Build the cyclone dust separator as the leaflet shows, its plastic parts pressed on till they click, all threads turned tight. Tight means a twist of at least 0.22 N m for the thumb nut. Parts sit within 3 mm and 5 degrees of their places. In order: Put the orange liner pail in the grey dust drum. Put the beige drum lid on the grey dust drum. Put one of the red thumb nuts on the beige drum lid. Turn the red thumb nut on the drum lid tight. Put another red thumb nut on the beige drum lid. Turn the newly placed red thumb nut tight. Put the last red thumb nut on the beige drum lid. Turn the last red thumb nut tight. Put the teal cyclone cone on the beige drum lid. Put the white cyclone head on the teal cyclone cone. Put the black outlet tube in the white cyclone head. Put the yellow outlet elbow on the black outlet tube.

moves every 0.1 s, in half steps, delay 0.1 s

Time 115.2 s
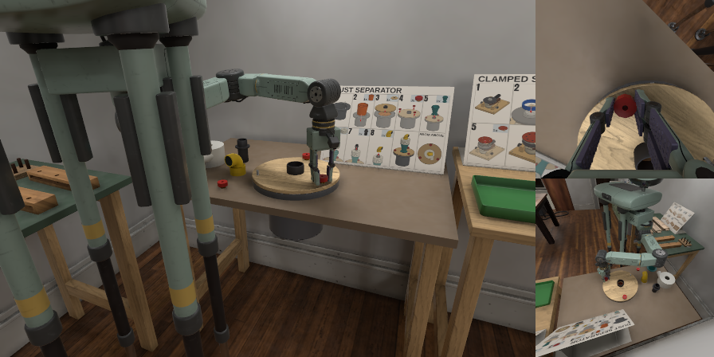C524 R536596470501600500400501502031e468534529

R498500499501616503500
R497500501501618503500
R497500501501618503500e502516501
R497500501501618503500
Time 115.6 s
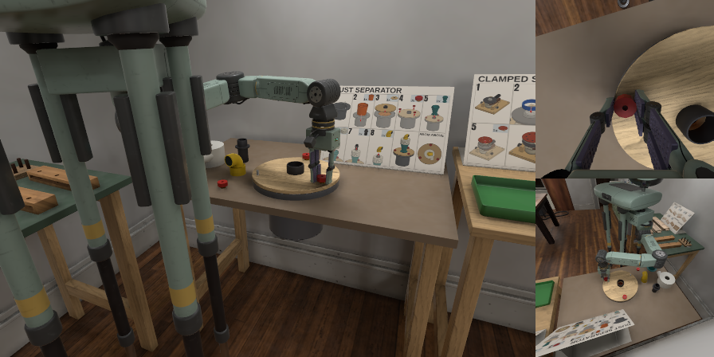C524 R536596469501600500438500579031e468537530

R497500501501620503500
R497500501501614503500
R499500502502600501500
R500500500502578501512
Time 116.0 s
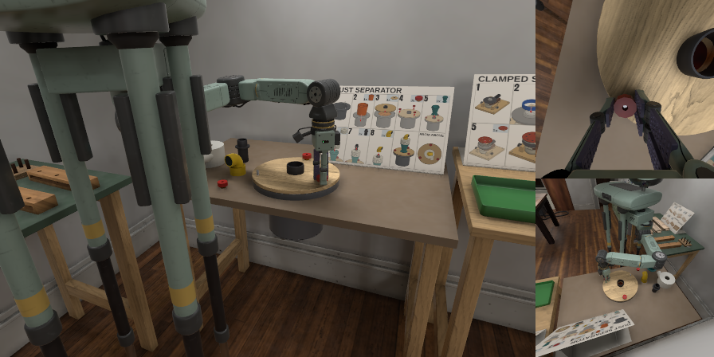C524 R536596469500600500520500598031e468539530

R500500500502544501500
hold
hold
hold
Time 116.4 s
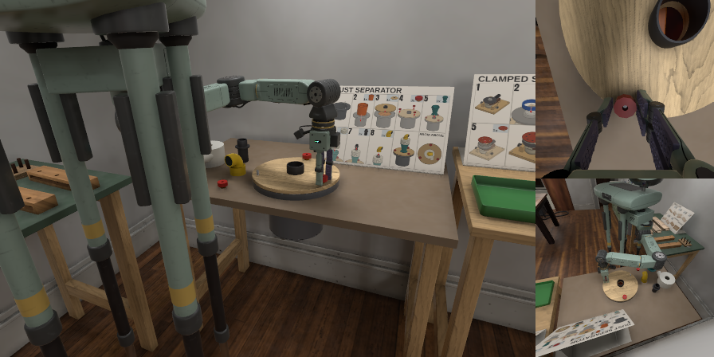C524 R536596469500600500546500589043e468539529

hold
R500500500500494500500
R500500500500470500500
R500500500500440500500
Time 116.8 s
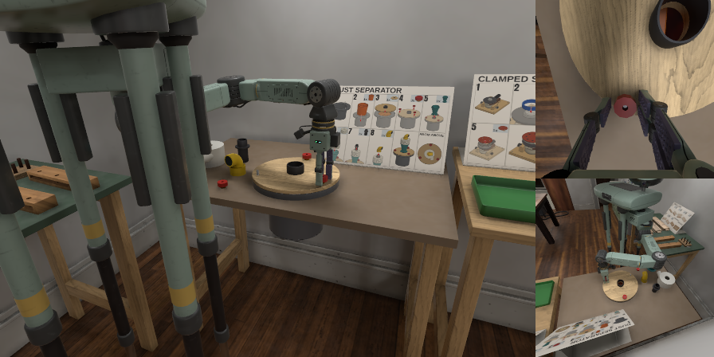C524 R536596469500600500542500591043e468538529

R500500500500412500500
R500500500500392500500
R500500500500382500500e500498500
R500500500501382498500
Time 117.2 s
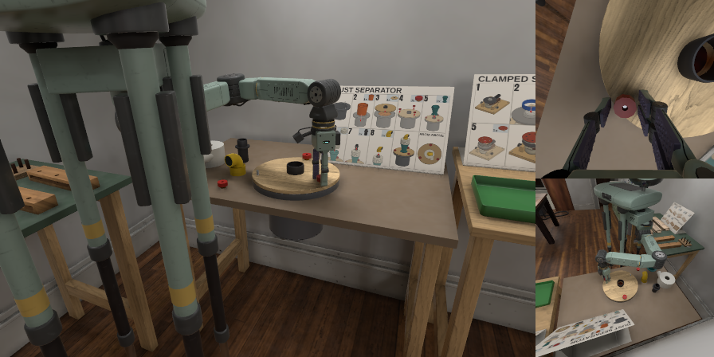C524 R536596469500600501474499597043e468537529

R500500500501380498500
R500500500500382500500
R500500500498382499500
R500500500501382498500
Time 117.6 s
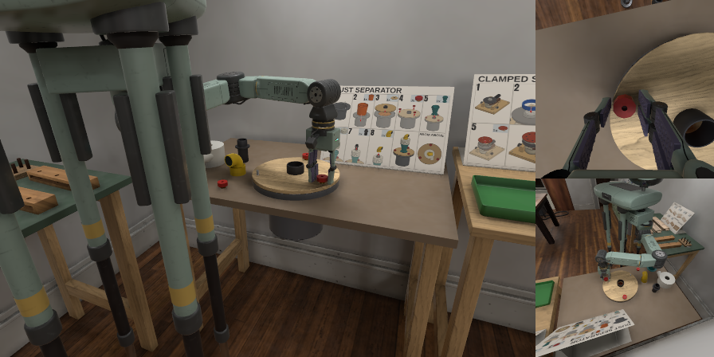C524 R536596469500600501408500539043e468535529

R499500502500382500500e497496501
R500500500500382500500
R500500500500380500500
R500500500501380498500
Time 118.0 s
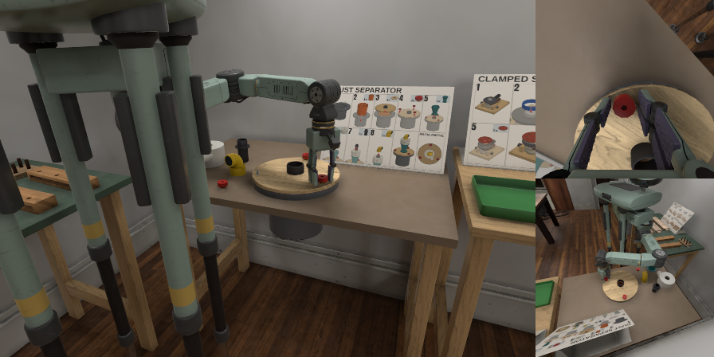C524 R536596470500600501412500453043e468533529

R500498500501380498500
R500500500500382500500
R500500500500380500500
R500500500501382498500e498492499
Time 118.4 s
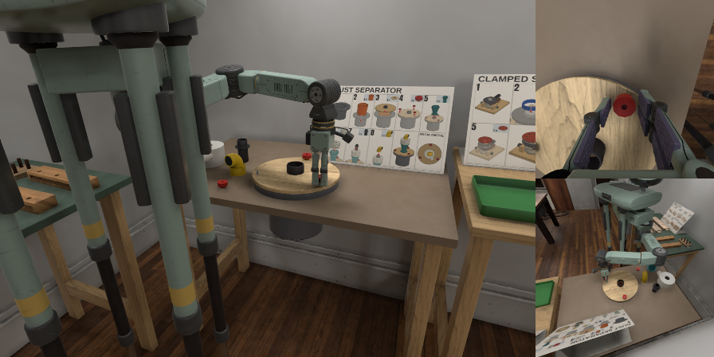C524 R536596470500600501483501402043e468529528

R500500500501382498500
R500500500498384499500
R500498500498382499500
R500500500500384500500
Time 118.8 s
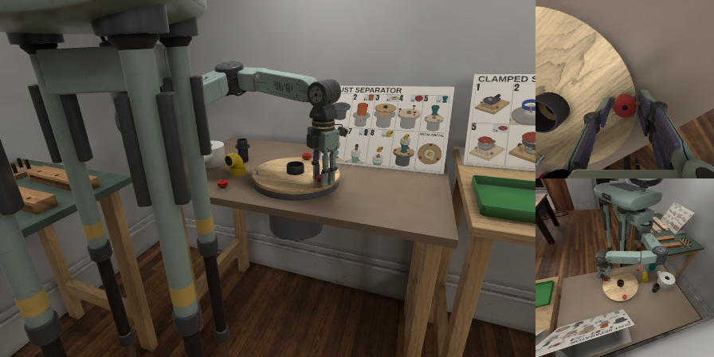C524 R536596469500600500566500425043e467527528

R500500500500402500500
R500500500500424500483
R500500500500458500500
R500500500
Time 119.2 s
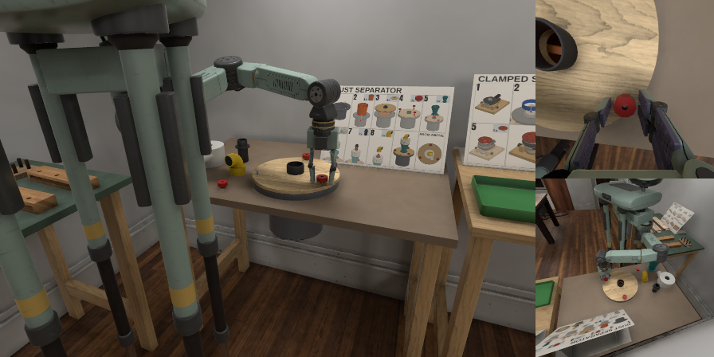C524 R536596470500600500598500482040e467524527

hold
hold
hold
R500500500500500500492
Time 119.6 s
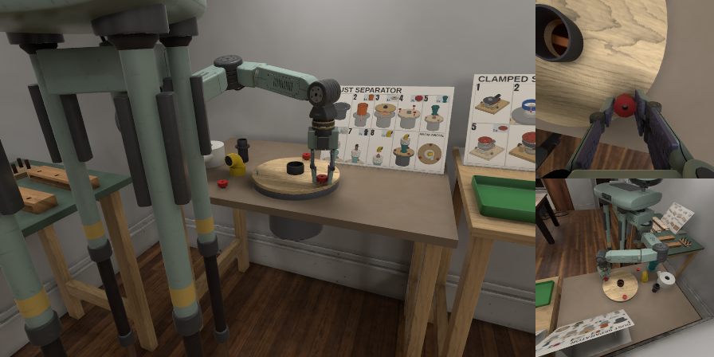C524 R536596469500600500599500484031e467524527

hold
hold
hold
hold
R500500500500530500500
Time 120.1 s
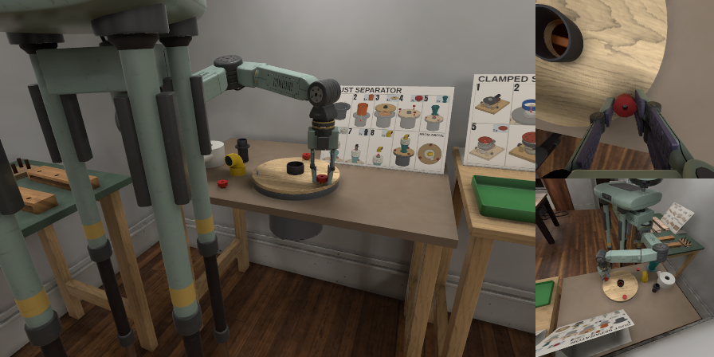C524 R536596469500600500599500484031e467524527

R500500500500562500500
R500500500500590500500
R500500500500610500500
R500500500500618500500
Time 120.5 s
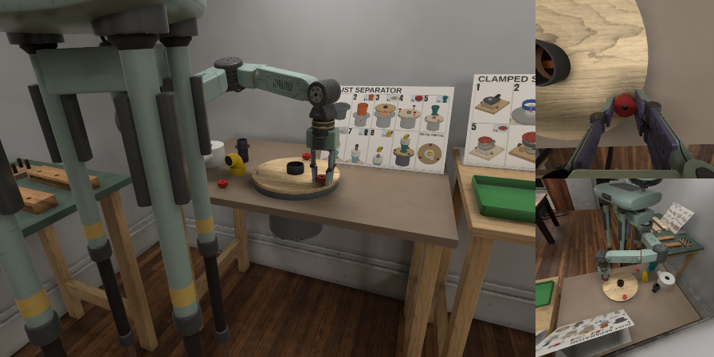C524 R536596469500600500578500437031e468526528

R500500500500620500500
R500500500500620500500e504520501
R500500500500618500500
R500500500500618500500
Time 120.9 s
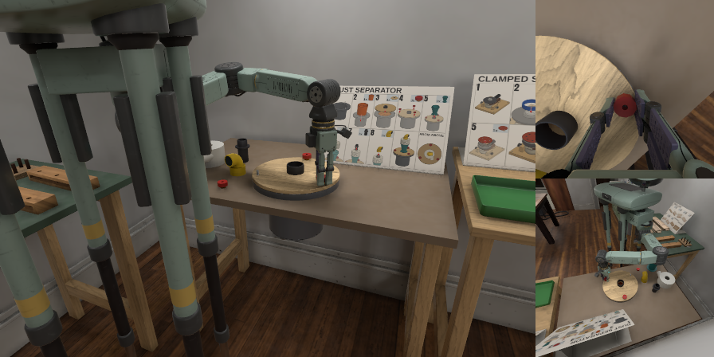C524 R536596470500600500499500400031e468530529

R501500498502620501500
R501500498502618501500
R499500497500618500500
R499500497500618500500
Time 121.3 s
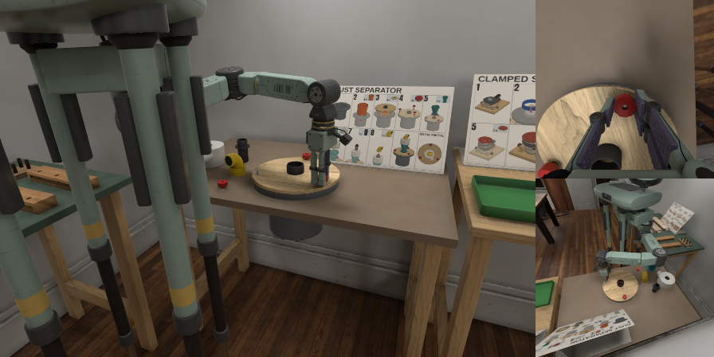C524 R536596470500600500421500438031e468533529

R499500497502620501500e502514501
R499500497502620501500
R498500499499618502500
R498500499499620502500
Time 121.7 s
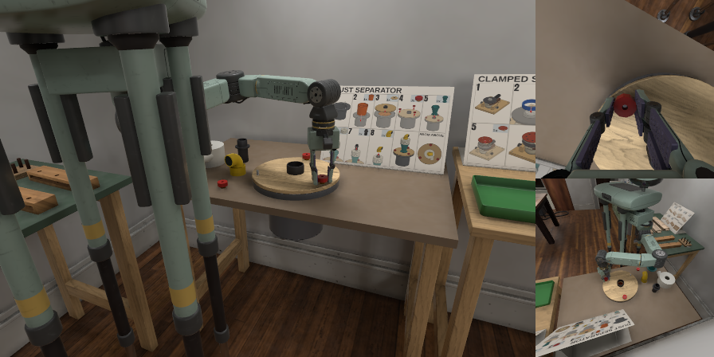C524 R536596470500600500406500534031e468535529

R498500499499618502500
R498500499501618503500
R498500499501618503500
R498500499501618503500
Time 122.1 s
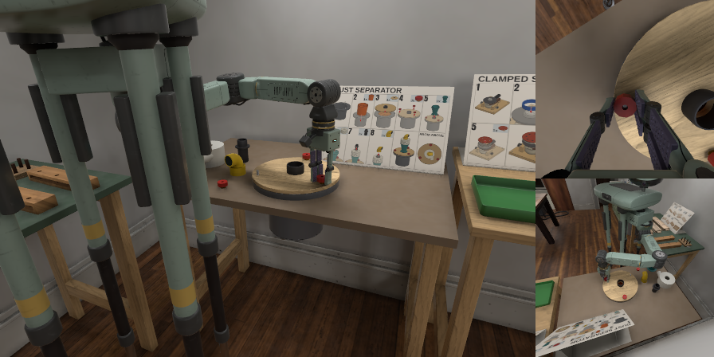C524 R536596470501600500458500591031e468537529

R498500499501616503500
R498500499501598503500
R497500501502578501511
R497500501502544501500
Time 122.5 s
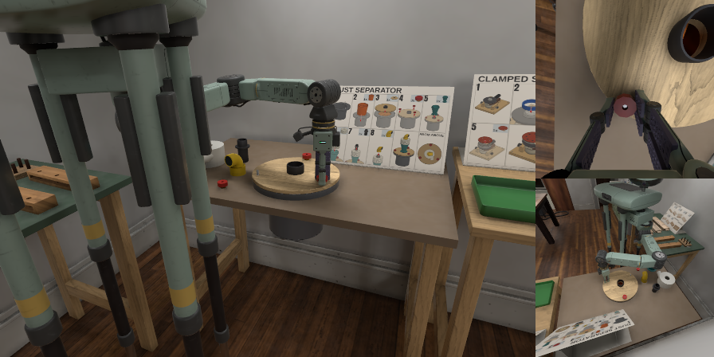C524 R536596469500600500534500594031e468538530

R500500500502514501500
hold
R500500500500494500500
R499500502500470500500e497506503
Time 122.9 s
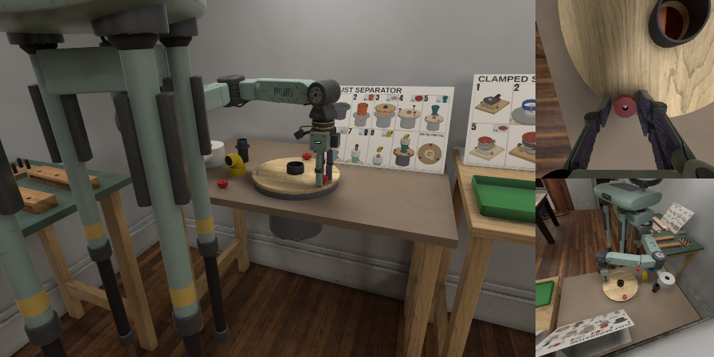C524 R536596469500600501546499589042e468538529

R500500500500440500500
R500500500500410500500
R500500500500392500500
R500500500500384500500
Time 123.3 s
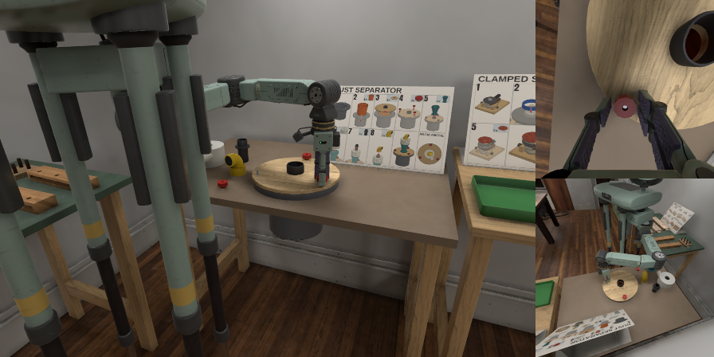C524 R536596470500600501495499600042e468537529

R500500500501382498500
R500500500501380498500
R500500500499380497500e497500501
R500500500498380499500
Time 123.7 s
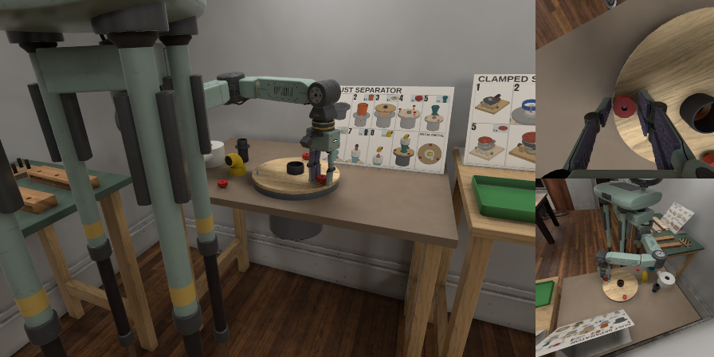C524 R536596470500600501419500558042e468536529

R500500500500382500500
R500500500500380500500
R500500500500384500500
R500500500501382498500
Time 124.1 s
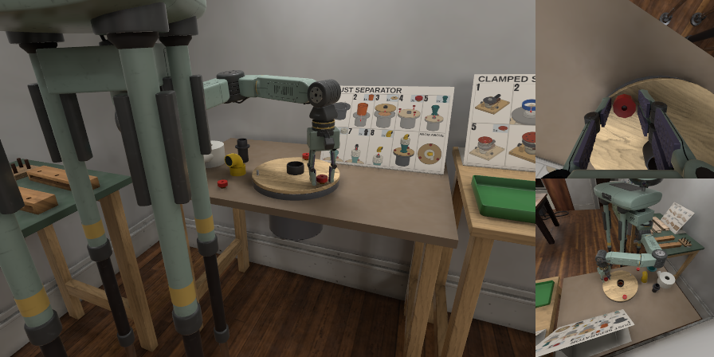C524 R536597470500600500404500473042e468534529

R500500500501382498500
R500500500500384500500
R500500500500380500500e497494501
R500500500501382498500
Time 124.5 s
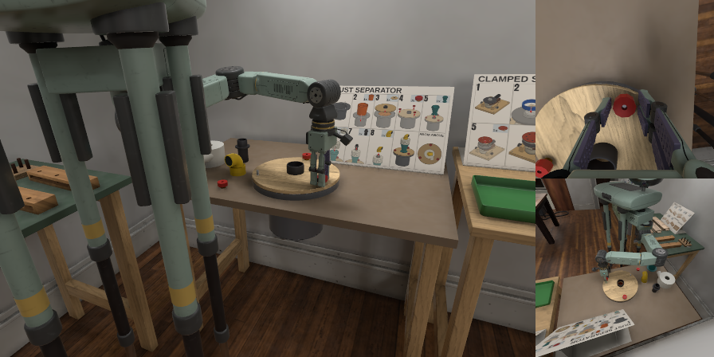C524 R536597469500600501460501408042e468531529

R500500500501380498500
R500500500500380500500
R500500500498380499500
R500500500499382497500
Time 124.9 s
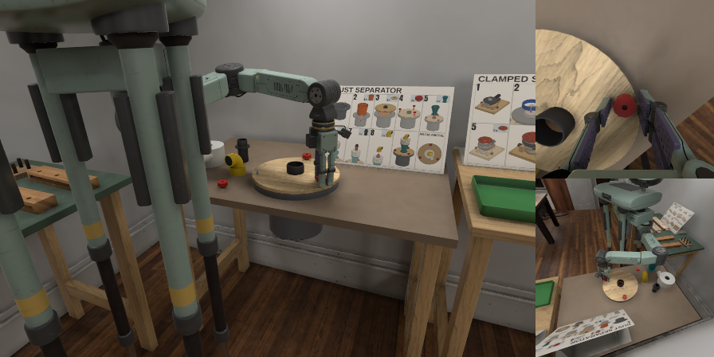C524 R536597469500600501548501412042e468528528

R500498500500386500500
R500498500500402500500
R500500500500426500484
R500500500500458500500
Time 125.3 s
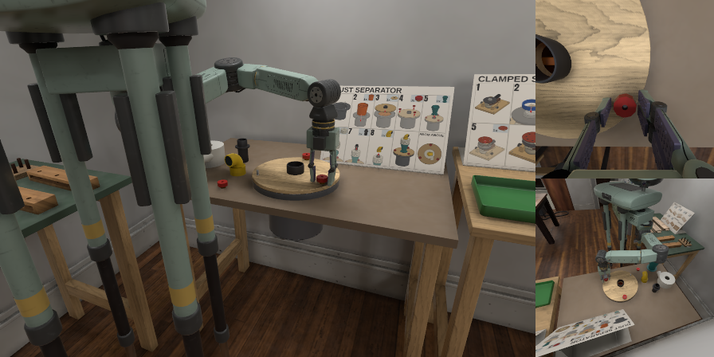C524 R536596469500600501596500472042e468524528

R500500500500486500500
hold
hold
hold
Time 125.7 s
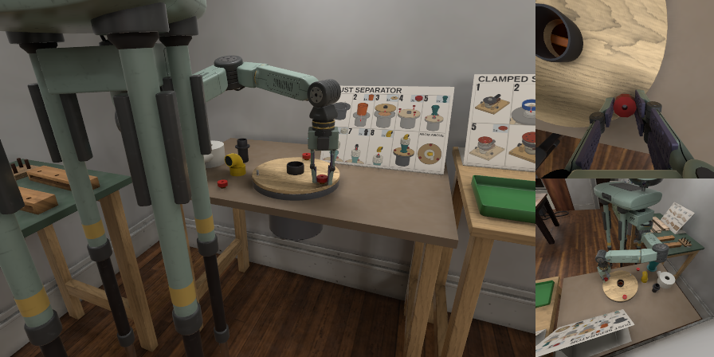C524 R536596469500600500599500484032e468524527

R498500499500500500492
hold
hold
hold
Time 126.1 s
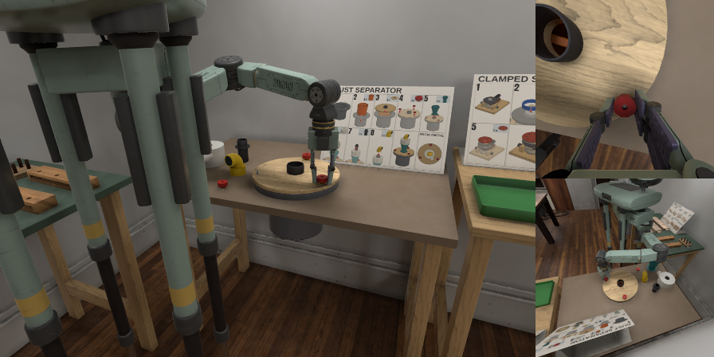C524 R536596469500600500599500484031e468524528

hold
R497500501500530500500e499512504
R497500501500564500500
R498500499500592500500
R500500500500610500500
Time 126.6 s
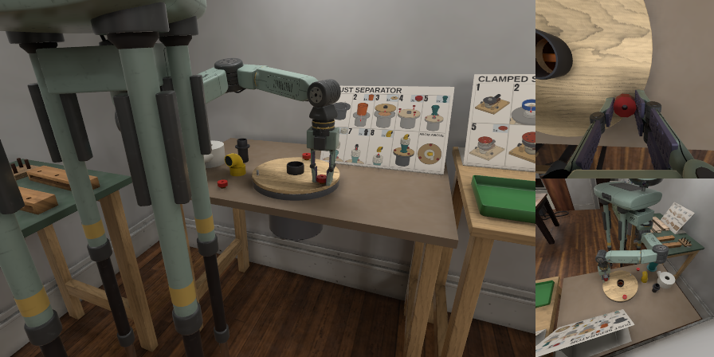C524 R536596469500600500584500445031e468526528

R500500500499616502500
R500500500499620502500
R500502500502620501500
R500502500502620501500
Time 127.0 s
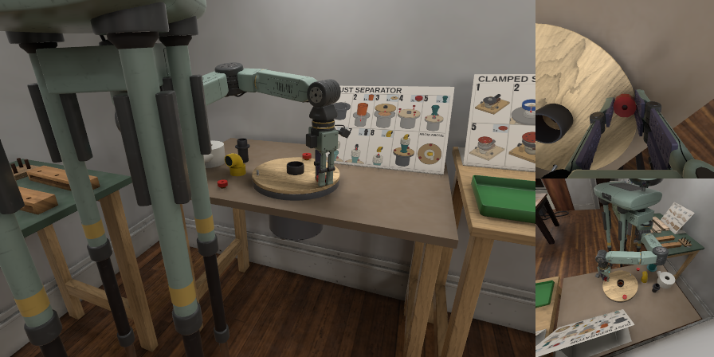C524 R536596470500600500511500401031e468530529

R500502500502620501500
R500502500501620503500e501518503
R500502500501618503500
R500502500502622501500
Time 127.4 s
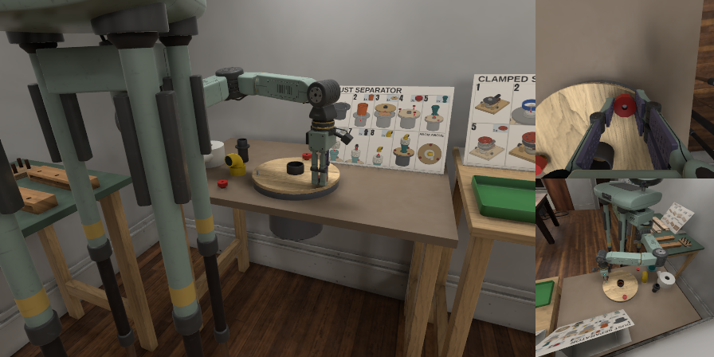C524 R536596470500600500429500430031e468533529

R498502499500620500500
R498502499500618500500
R498502499502618501500
R499502497502618501500
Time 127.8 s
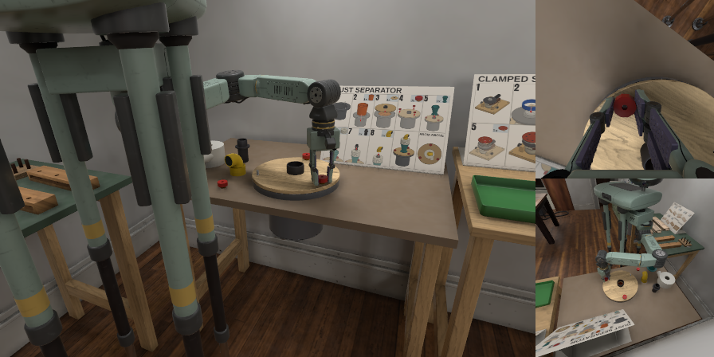C524 R536597470500600500401500513031e468535529

R498502499500618500500
R498502499499618502500e499516502
R498502499499618502500
R498502499499618502500
